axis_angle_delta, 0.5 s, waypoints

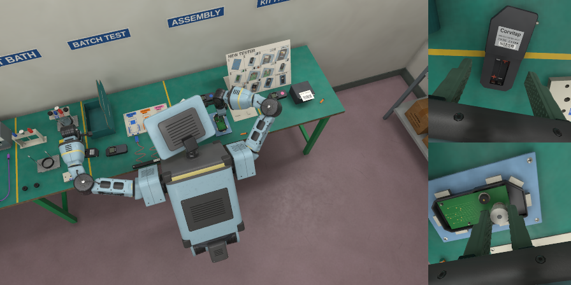R 476 -242 48, 0 0 -100, 100 -2 0, 22. L 491 600 56, -1 2 -100, -98 18 1, 70. Base. Camera -528 73 1733, 44 -12 -89, -29 -96 -1

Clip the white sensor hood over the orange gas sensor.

right position: 0.0 0.0 -1.8; rotation: 0.95 0.30 -0.10 0.2; gripper: 1.7
left position: 0.0 0.0 0.0; rotation: 0.12 -0.22 0.97 0.1
